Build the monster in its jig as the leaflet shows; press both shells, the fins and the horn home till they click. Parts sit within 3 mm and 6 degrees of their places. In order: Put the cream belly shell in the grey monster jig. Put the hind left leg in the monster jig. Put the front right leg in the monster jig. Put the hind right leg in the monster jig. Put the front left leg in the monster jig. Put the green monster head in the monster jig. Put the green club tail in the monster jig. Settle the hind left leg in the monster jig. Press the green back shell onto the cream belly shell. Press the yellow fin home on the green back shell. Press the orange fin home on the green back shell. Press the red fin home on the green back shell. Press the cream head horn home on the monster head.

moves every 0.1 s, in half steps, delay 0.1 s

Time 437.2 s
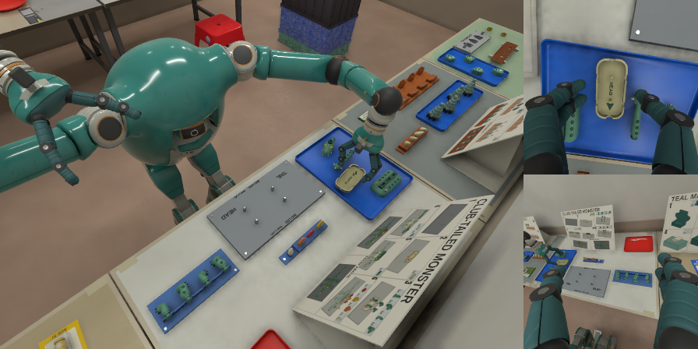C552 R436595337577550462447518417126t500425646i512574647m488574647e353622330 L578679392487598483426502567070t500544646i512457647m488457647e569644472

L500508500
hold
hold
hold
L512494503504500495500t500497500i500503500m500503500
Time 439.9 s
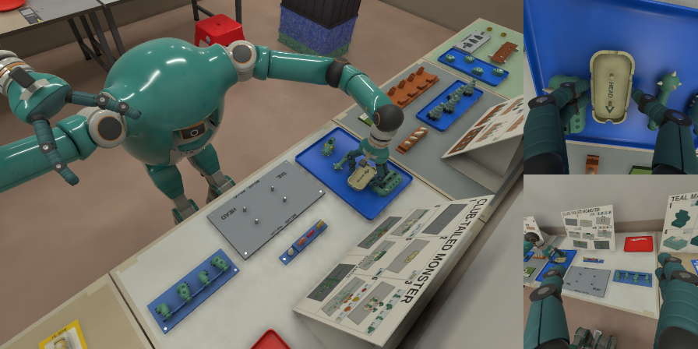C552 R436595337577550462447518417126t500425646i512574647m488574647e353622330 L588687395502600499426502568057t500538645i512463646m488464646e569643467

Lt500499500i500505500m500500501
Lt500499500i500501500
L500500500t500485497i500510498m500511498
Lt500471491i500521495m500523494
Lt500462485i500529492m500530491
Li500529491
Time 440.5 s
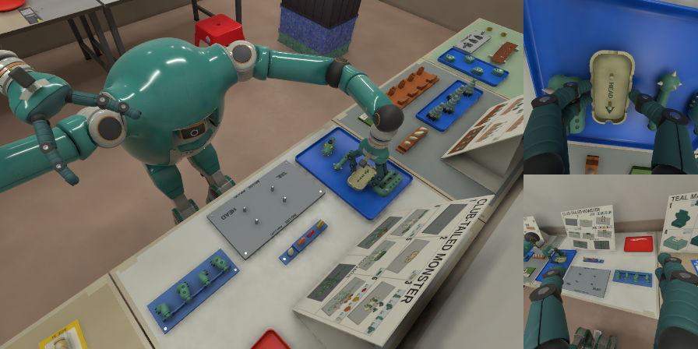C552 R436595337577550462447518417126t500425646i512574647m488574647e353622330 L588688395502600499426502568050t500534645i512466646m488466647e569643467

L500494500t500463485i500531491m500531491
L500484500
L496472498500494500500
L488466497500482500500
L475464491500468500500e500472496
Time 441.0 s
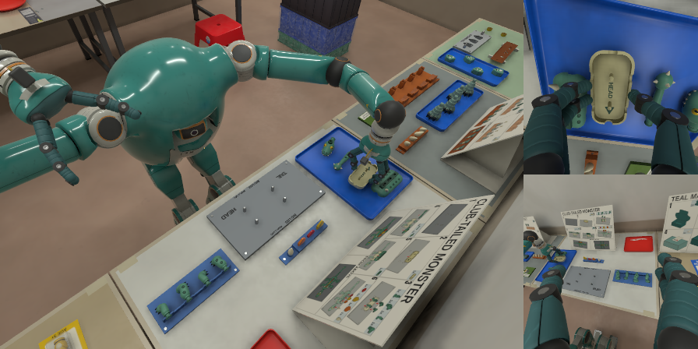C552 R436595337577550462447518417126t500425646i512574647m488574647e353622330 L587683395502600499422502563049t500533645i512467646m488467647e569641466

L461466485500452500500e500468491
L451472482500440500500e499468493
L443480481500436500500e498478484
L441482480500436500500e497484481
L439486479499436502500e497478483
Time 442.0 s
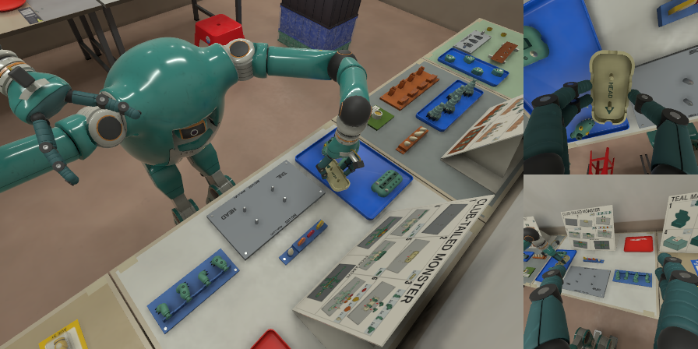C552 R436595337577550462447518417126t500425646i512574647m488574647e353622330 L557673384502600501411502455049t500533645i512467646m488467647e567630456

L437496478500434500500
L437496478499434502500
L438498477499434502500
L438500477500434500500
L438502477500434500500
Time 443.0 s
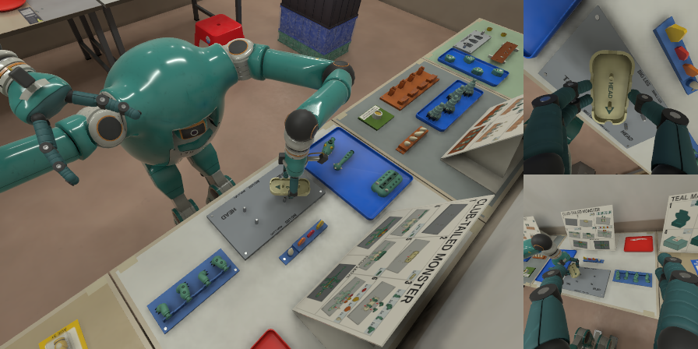C552 R436595337577550462447518417126t500425646i512574647m488574647e353622330 L525673373500600502506502400049t500533645i512467646m488467647e560628437

L442510478500434500500
L447512481499438502500
L453514483497442501500
L464516488500454500500
L479522493500470500500
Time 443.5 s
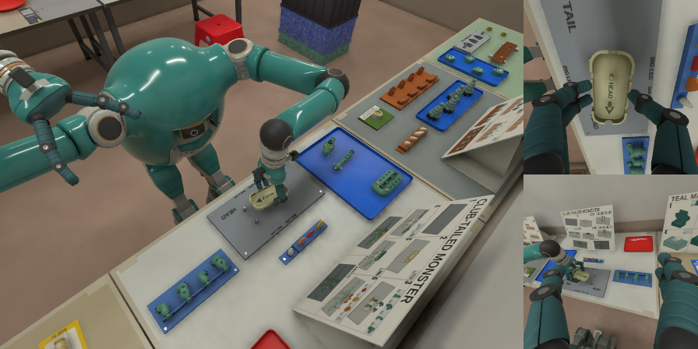C552 R436595337577550462447518417126t500425646i512574647m488574647e353622330 L510677367499600501561502421049t500533645i512467646m488467647e554629426

L491520496500484500500
hold
hold
hold
hold
L501506498
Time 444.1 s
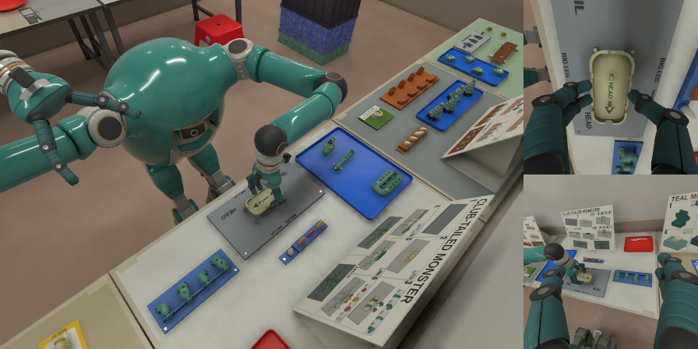C552 R436595337577550462447518417126t500425646i512574647m488574647e353622330 L509680367499600501567502426049t500533645i512467646m488467647e554630426

L502514496502498501500
L502518496
L501518498500500500500
L500518500
L499520502
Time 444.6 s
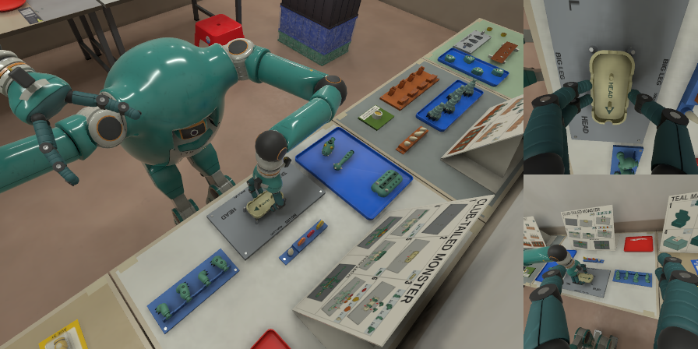C552 R436595337577550462447518417126t500425646i512574647m488574647e353622330 L509683366498600502567503426049t500533645i512467646m488467647e554632425

L499518502
L500516500e500502500
L500522500e500504500
L500526500
L500532500
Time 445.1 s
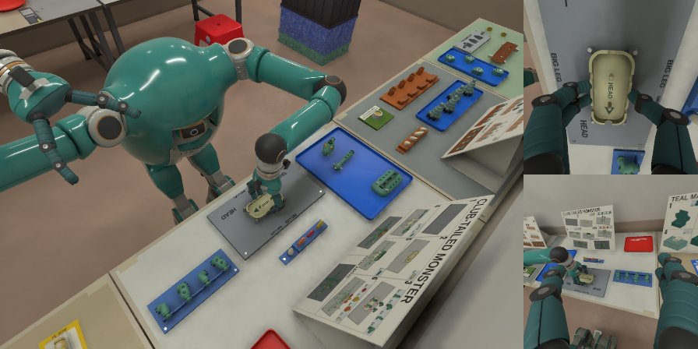C552 R436594337577550462447518417126t500425646i512574647m488574647e353622330 L509686366499600501567502426049t500533645i512466646m488466646e554633425

L500534500
L500536500
L500532500
L500522500
L500510500
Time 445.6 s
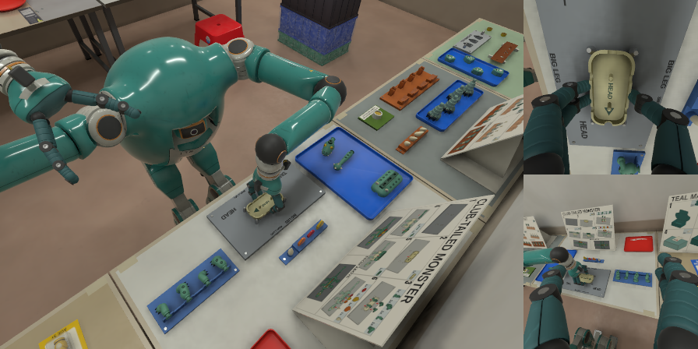C552 R436595337577550462447518417126t500425646i512574647m488574647e353623330 L509686366498600501567502426049t500532644i512466646m488466646e554633426

L500500500
L500492500
L498492499
hold
hold
L500496500t500481495i500516497m500516497
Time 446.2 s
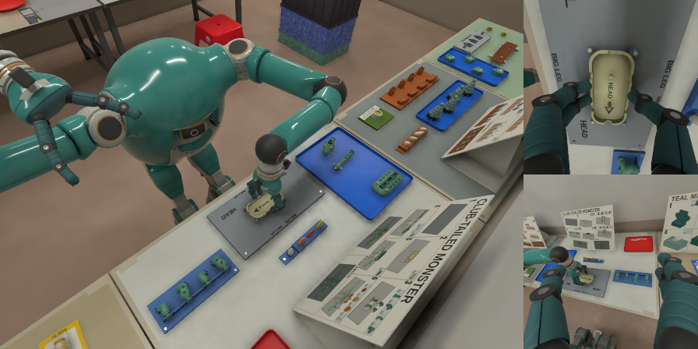C552 R436595337577550462447518417126t500425646i512574647m488574647e353622330 L509686366498600502567503426049t500533645i512466647m488466647e554632425

L500498500500500500500t500499500i500500501m500501500
Lt500501500i500499500m500499500
L501496498t500502500i500498500m500498500
L501484498t500503500i500497500m500497500
L504470502498500499500t500506500i500495500m500495500
L516456507494500495500i500496499
L536448512488498492500i500498499m500498499
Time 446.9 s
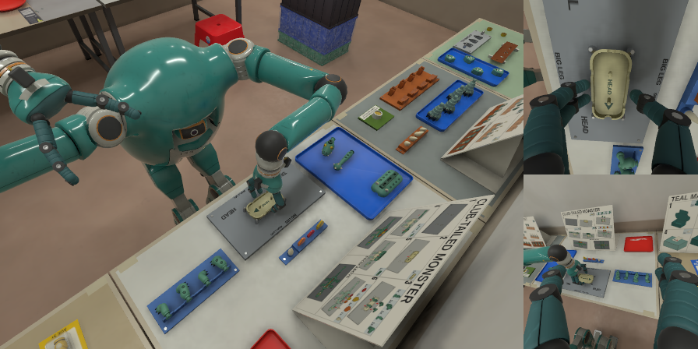C552 R436595337577550462447518417126t500425646i512574647m488574647e353622330 L509682366499600502567502426058t500537645i512462647m488462647e554631426

L560450518483498488500
L575458523478498486500
L586464523474500484500
L590472525474500484500
L593478527475498482500
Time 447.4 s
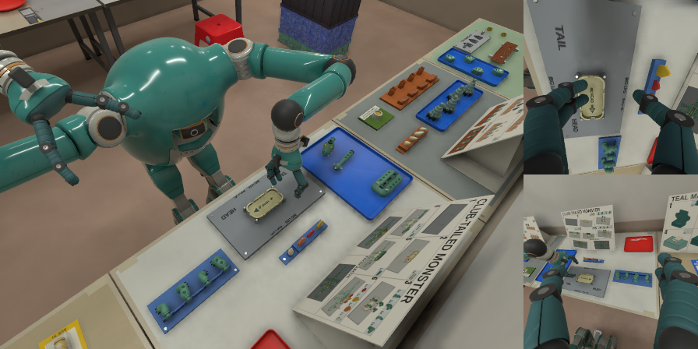C552 R436595337577550462447518417126t500425646i512574647m488574647e353622330 L529669371511598481567479429064t500541645i512460646m488460646e563624446

L593482527475498482500
L591484526474498484500e517494598
L591488526474498484500e512498600
L593490527474498484500e506502599
L593490527474500484500e499502596
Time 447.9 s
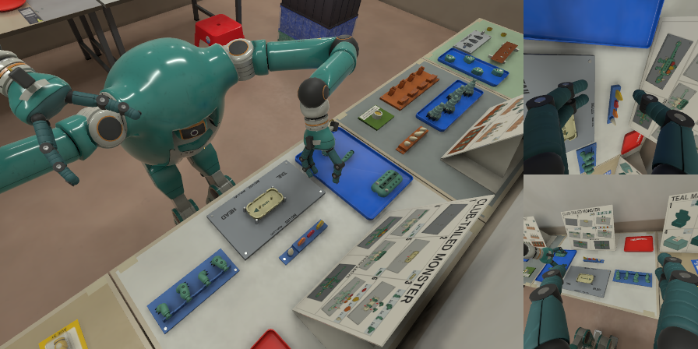C552 R436595337577550462447518417126t500425646i512574647m488574647e353622330 L554664378527587459562452438064t500541645i512460646m488460646e568623472

L594492525472500483500e492500595
L592496524472498483500e488498591
L584498522474498484500
L572498521477500488500
L553498515483500490500
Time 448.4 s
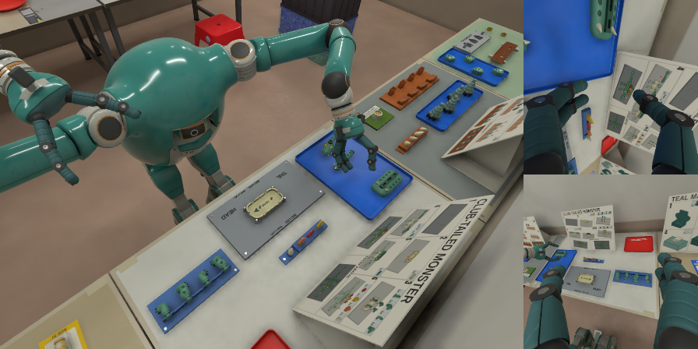C552 R436594337577550462447518417126t500425646i512574647m488574647e353622330 L577662383538572442555432452064t500541645i512460646m488460646e565623491

L533498508488498492500
L514500504
hold
hold
hold
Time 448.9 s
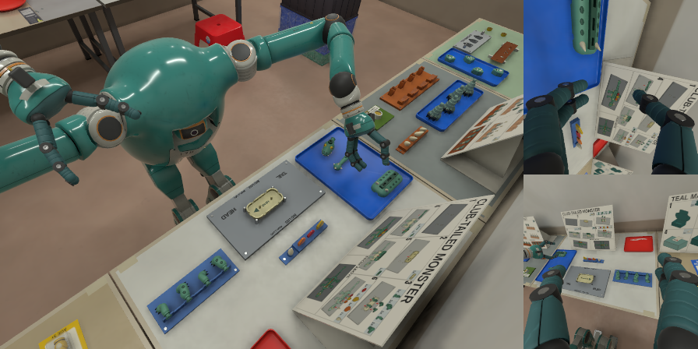C552 R436595337577550462447518417126t500425646i512574647m488574647e353622330 L585662386542564436551425458064t500541645i512460646m488460646e563622498

hold
R504502502503500499500
R506502505508498497500
R511504509513498495500
R514506513520498494500
R518508519525496494500
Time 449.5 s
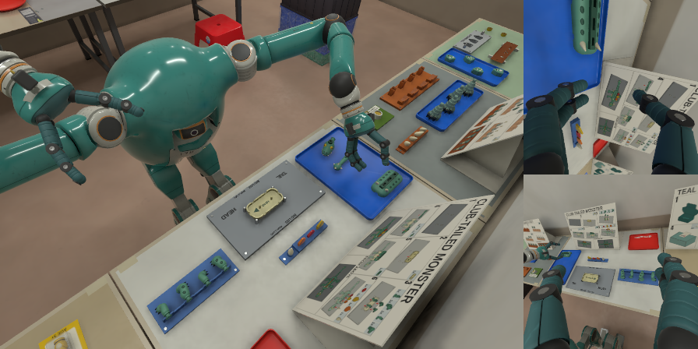C552 R438596339579551468449528419126t500425646i512574647m488574647e353623330 L585662386542564436551425458064t500541645i512460646m488460646e563623498

R522508523530496492500
R524508529537496490500
R525508531546496490500
R528506535552494491500e510508492
R528504539559494491500
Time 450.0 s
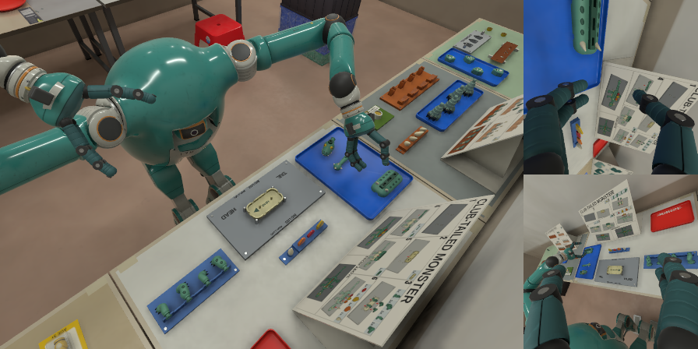C552 R444598346584553487454557432126t500425646i512574647m488574647e353623330 L585662386542564436551425458064t500541645i512460646m488460646e563623498

R528502545565496492500
R528498545570498494500
R527492547578498498500e508510493
R523486546585498501500e511514490
R522478543591498503500e513512491
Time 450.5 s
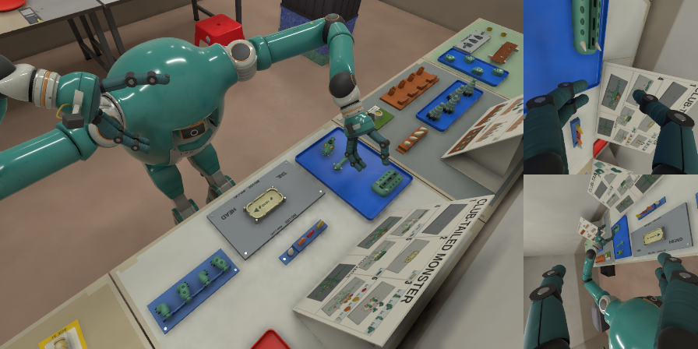C552 R452597360586545522458589481126t500425646i512574647m488574647e355625328 L585662386542564436551425458064t500541645i512460646m488460646e564623498

R520470538595498508500e509516491
R520464533602496513500e510514492
R520458524606496517500e510514492
R519452511611496521500e510516492
R521450498615494528500e513516491
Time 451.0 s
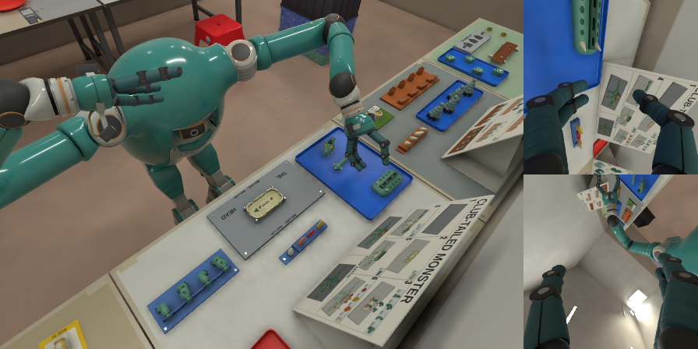C552 R458585369582513556447555565126t500425646i512574647m488574647e358629325 L585661386542564436551425458064t500541645i512460646m488460646e563622498

R523448484618492531500e512514492
R525448469619490532500e512516492
R529454454620488534500e512516492
R534460439624484536500e512516492
R537472427624482536500e511516494
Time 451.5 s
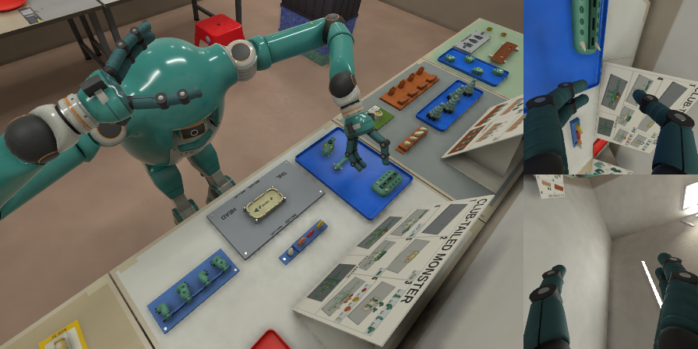C552 R465572362579476557438461569126t500425646i512574647m488574647e360632324 L585662386542564436551425458064t500541645i512460646m488460646e563622498

R542482416624482536500e511516490
R546498407622482535500e512514492
R550516399623482533500e510518493
R552534394624482532500e510516493
R557554388627486531500
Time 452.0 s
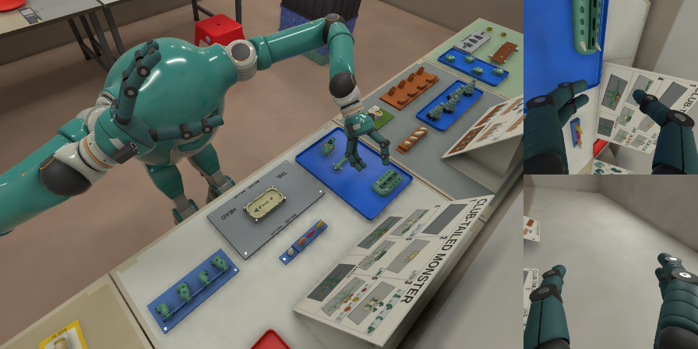C552 R479572333585452522462415463126t500425646i512574647m488574647e364637321 L585662386542564436551425458064t500541645i512460646m488460646e563623498

R560580387627494531500e514512493
R559600393618504529500e514508493
R550614408601512528500
R540620426583518531500
R528624442568522533500
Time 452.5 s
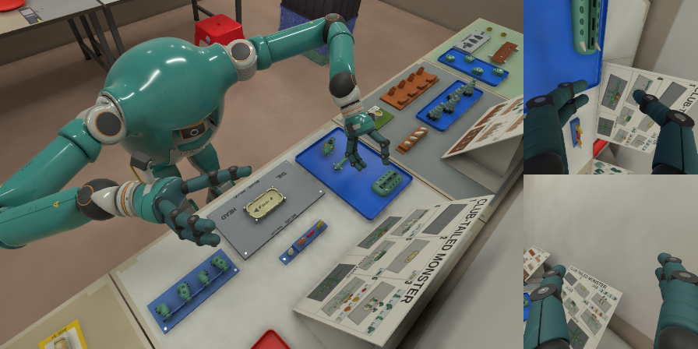C552 R493600306595479478473481406126t500425646i512574647m488574647e368639319 L585662386542564436551425458064t500541645i512460646m488460646e563622498

R517622457560522533500e513496495
R509622469552522535500e509492495 L500500500
R500618476546522534500e511492496
R491612485542522534500e509496495
R485604493536520532500e511496496
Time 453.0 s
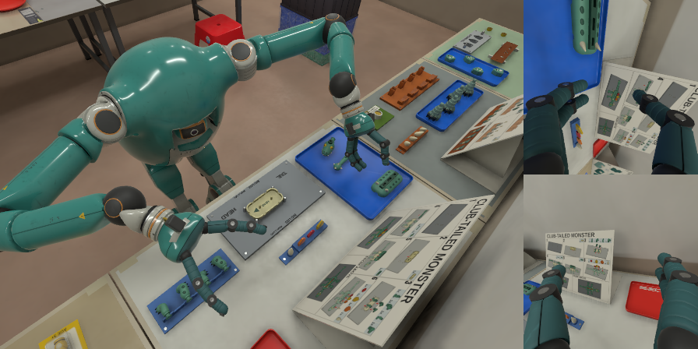C552 R495630297589520460457513411126t500425646i512574647m488574647e371639318 L585662386542564436551425458064t500541645i512460646m488460646e563622498

R481596498533518530500e511498496
R479580504527516528500e508492497
R476574505523514526500
R478558505521512522500
R479552508518510519500
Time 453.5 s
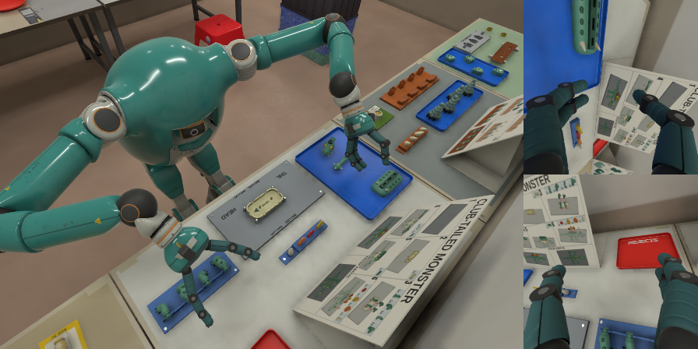C552 R489654298573552456439521424126t500425646i512574647m488574647e373638318 L585662386542564436551425458064t500541645i512460646m488460646e563622498

R481538507513508515500
R485528504508506512500e503492499
R490518502505504509500
hold
R500502500502502501500
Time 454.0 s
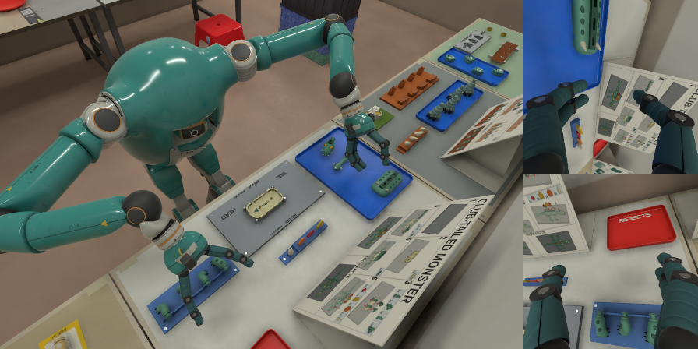C552 R485662299564564458432521429126t500425646i512574647m488574647e374638317 L585662386542564436551425458064t500541645i512460646m488460646e564623498

hold
hold
hold
R490500502502500505500t500507500i500493500m500493500
R478502505505502513500t500512500i500488500m500488500
R465504509508506521500t500511500i500489500m500489500
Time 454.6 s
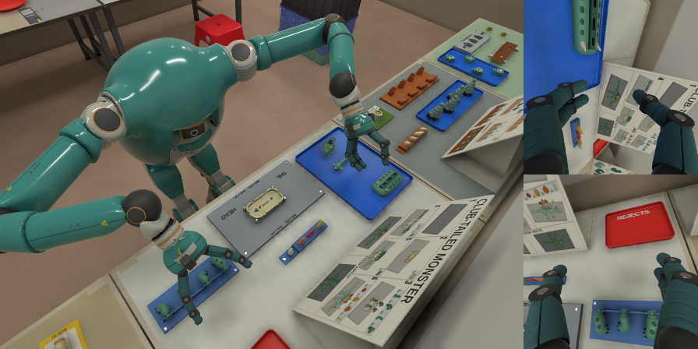C552 R483663299560568458430519431118t500432646i512567647m488567647e374637317 L585662386542564436551425458064t500541645i512460646m488460646e563623498

R454508510510506526500t500509499i500490499m500490499
R447512511512506527500t500507500i500489500m500489500
R442520511513508530500t500506500i500489500m500489500
R442530511514508533500t500506500i500488500m500488500
R445538510512508532500t500507500i500489500m500489500
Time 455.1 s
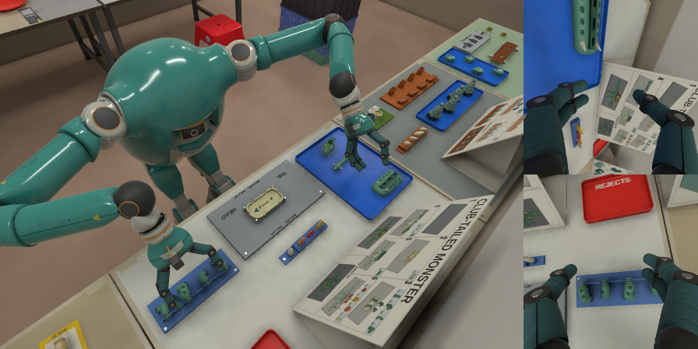C552 R470667302540583462423508436092t500443646i512552647m488552647e373633318 L585662386542564436551425458064t500541645i512460646m488460646e563623498

R452550509512508527500t500507500i500489500m500489500
R462558507510506522500t500508500i500488500m500488500
R476550505506504516500t500508500i500488500m500488500
R488536501503502508500t500509500i500488500m500488500
R496520500t500509500i500488500m500488500
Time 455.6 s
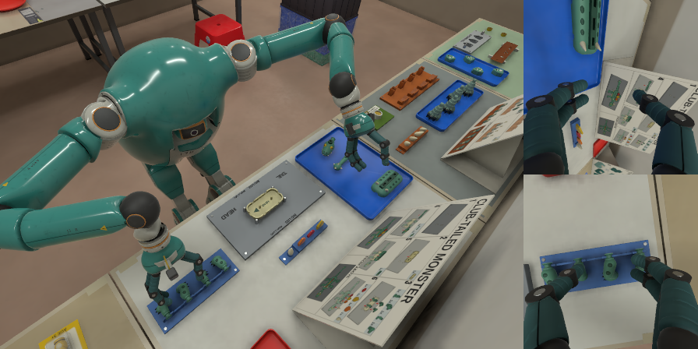C552 R459681304520593468419497441061t500455646i512533647m488533647e373635318 L585662386542564436551425458064t500541645i512460646m488460646e563623498

Rt500509500i500495500m500495500
Rt500512500i500495500m500495500
R500500500t500512500
Rt500504499i500495499m500495499
Rt500515495i500487496m500487496
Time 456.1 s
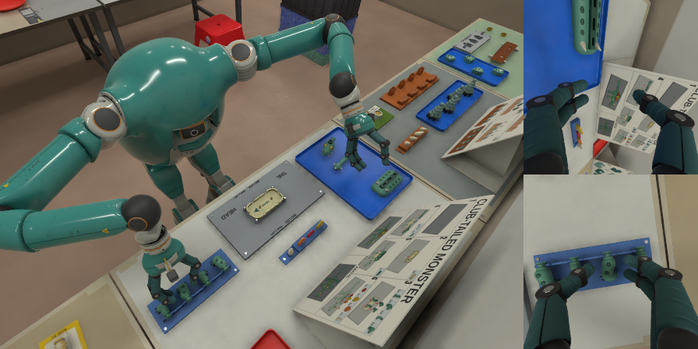C552 R459681304520593468419497441039t500470646i512526647m488526647e373635318 L585662386542564436551425458064t500541645i512460646m488460646e563623498

R502504501t500504499i500498499m500498499
R503516503500498500500t500512497i500494498m500494498
R504526506t500497502i500507502m500507502
R503526503
R500518500
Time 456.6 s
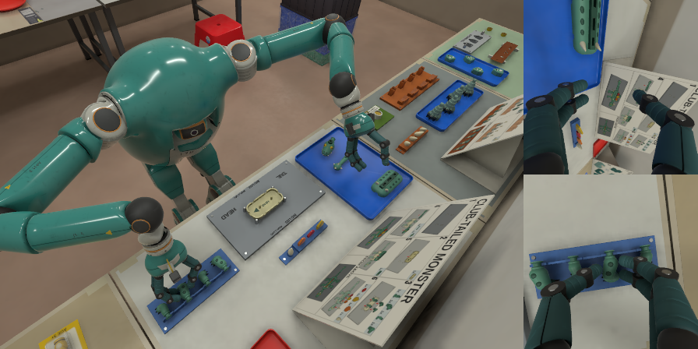C552 R459686305520593468420497440029t500476644i512522646m488522646e373637318 L585662386542564436551425458064t500541645i512460646m488460646e563623498

R498510499
hold
R500500500
hold
Rt500504500i500495500m500495500
hold
Rt500504500i500495500m500495500
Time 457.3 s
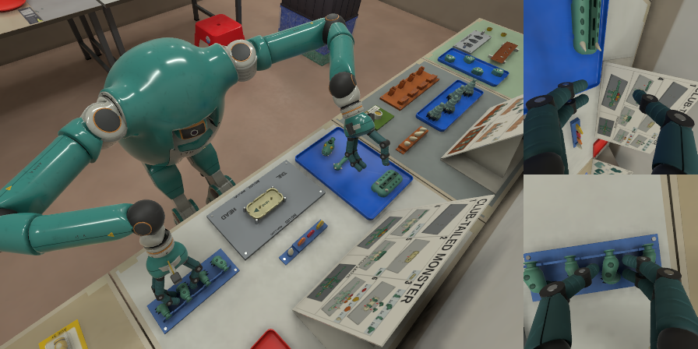C552 R459687305520593468420497440030t500476645i512523647m488523647e373637318 L585662386542564436551425458064t500541645i512460646m488460646e563623498

Rt500504500i500495500m500495500
Rt500504500i500495500m500495500
Rt500504500i500495500m500495500
Rt500499500i500499500m500495500
Rt500501499i500498499m500499499
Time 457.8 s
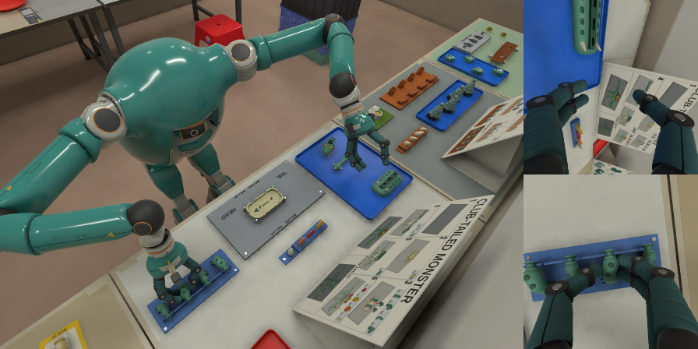C552 R459687305520593468420497440020t500480646i512517647m488517647e373637318 L585662386542564436551425458064t500541645i512460646m488460646e563623498

Rt500505498i500496498m500497498
Rm500499499
R500496500i500497499
R500486500m500498500
R502474501500494500500e502484501
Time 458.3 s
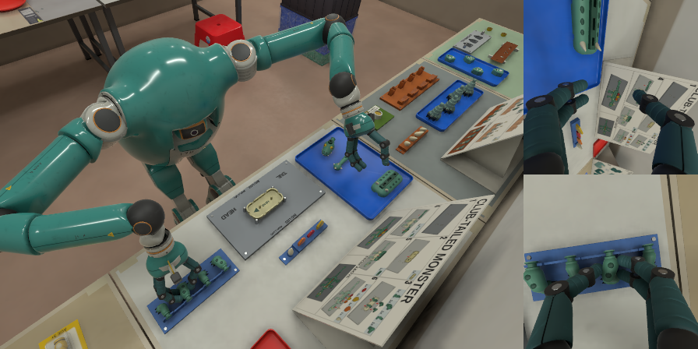C552 R459686305520593468420497440019t500481645i512517646m488516646e373637318 L585662386542564436551425458064t500541645i512460646m488460646e563623498

R507466508500482500500e499478502
R517462516500468500500
R528466526500452500500
R538470532500442500500
R542476539500436500500
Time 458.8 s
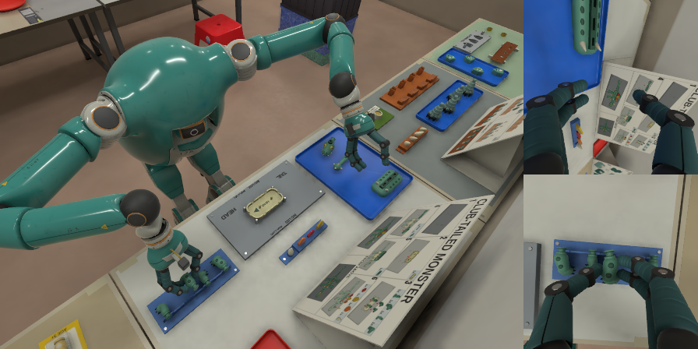C552 R465677310530593477445497417019t500481645i512517646m488516647e374634317 L585662386542564436551425458064t500541645i512460646m488460646e563622498

R545480542502432501500
R547484541500432500500
R547488541500434500500
R547490541500434500500
R549492542501432498500
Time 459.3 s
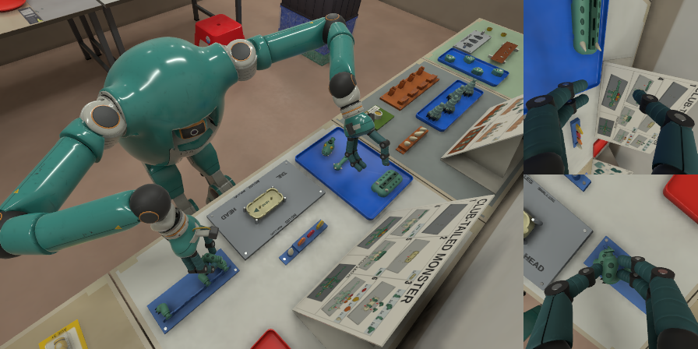C552 R478673322537593499504497400019t500481645i512517646m488516647e384638315 L585662386542564436551425458064t500541645i512460646m488460646e563622498

R549494542501432498500
R548496544500434500500
R550498544500434500500
R550500544500434500500e575508499
R551500543498434499500
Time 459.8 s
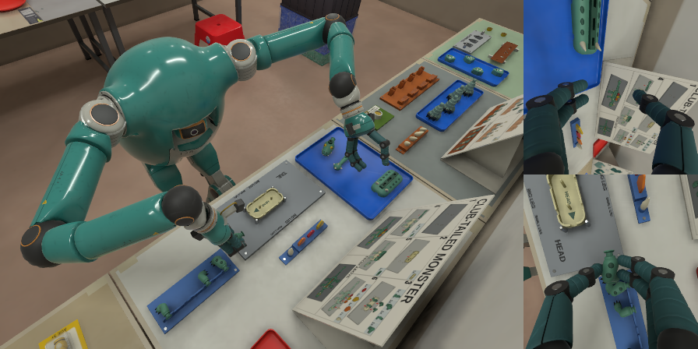C552 R491672334531592522562497422019t500481645i512517646m488516647e403643313 L585662385542564436551425458064t500541645i512460646m488460646e564622498

R551500543498432499500
R550502544500432500500
R550504544500434500500
R550504544500434500500
R550506544498434499500
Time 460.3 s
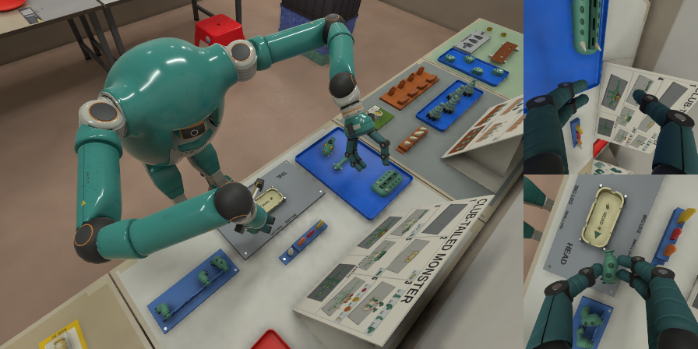C552 R504672346513592536596497473019t500481645i512517646m488516647e427645318 L585662385542564436551425458064t500541645i512460646m488460646e564623498

R550508544499434497500e585488536
R550510544501434498500e583470540
R548512544500432500500e582456546
R546516540498434499500e577468552
R541518536499440497500e568474553
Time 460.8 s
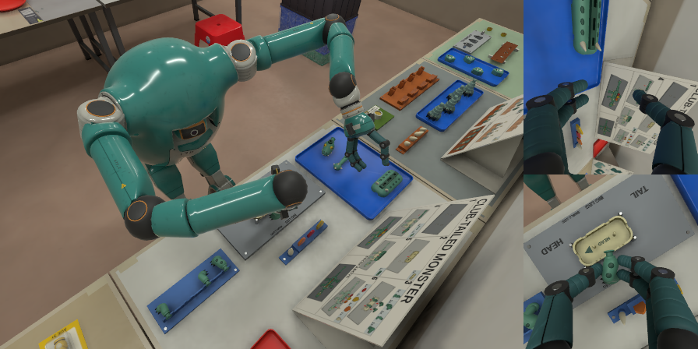C552 R517675358490592537594497535019t500481645i512517646m488516647e450638330 L585662386542564436551425458064t500541645i512460646m488460646e564622498

R533524528499450497500e556480547
R520526518498466499500
R509524509500482500500
R503512503501492498500
R500504500
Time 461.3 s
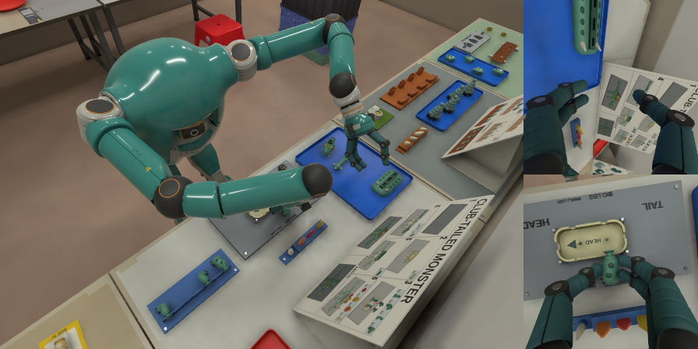C552 R521681362480592532580496559019t500481645i512517646m488516647e459636337 L585662386542564436551425458064t500541645i512460646m488460646e564622498

hold
hold
R500502500501502498500
R498506499500502496500t500504499m500497498
R498510499
R497514501502500496500
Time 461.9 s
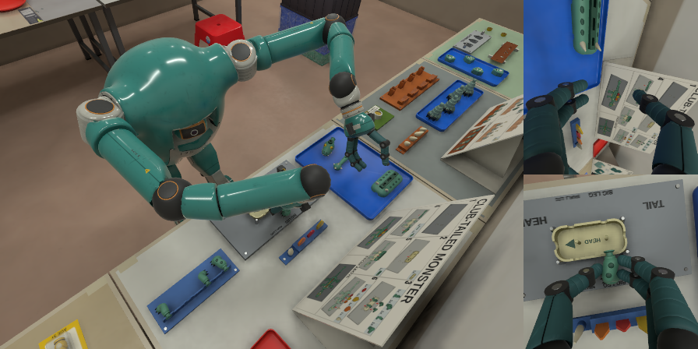C552 R521682362483593532580494559019t500481645i512517646m488516646e457637336 L585662386542564436551425458064t500541645i512460646m488460646e563622498

R499518502
R500518500
R500510500
R500504500
hold
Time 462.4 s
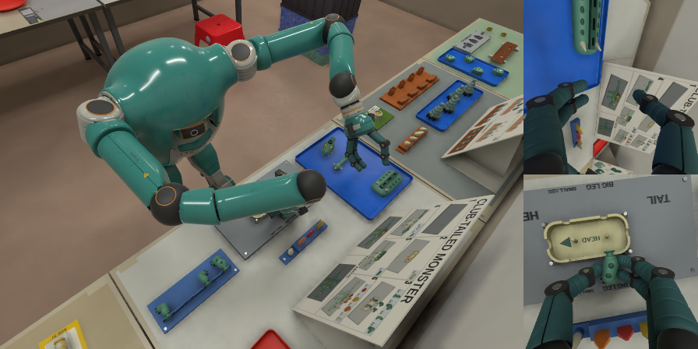C552 R521685363484593533580493559018t500481645i512517646m488516646e457639335 L585662386542564436551425458064t500541645i512460646m488460646e563622498

hold
hold
Rt500503499i500497499m500498500
Rt500501500i500499500m500499500
R500500500t500499500i500501500m500501500
Rt500498500i500502500m500502500
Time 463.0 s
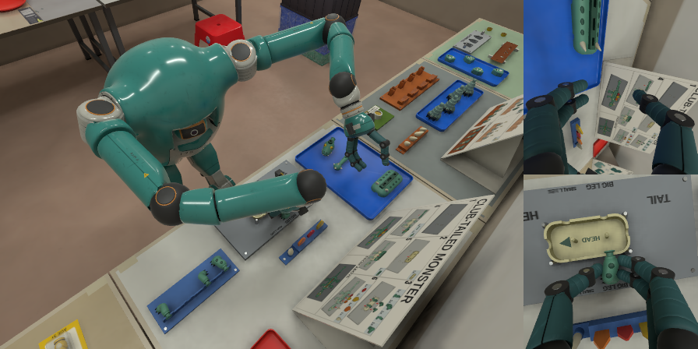C552 R521686363484593533580493559019t500481645i512517646m488516646e457639335 L585662386542564436551425458064t500541645i512460646m488460646e563622498

Rt500496500i500503500m500504500
Rt500496500i500504500m500504500
Rt500498500i500504500m500504500
Rt500499500m500503500
Rt500499500m500503500
Ri500501500
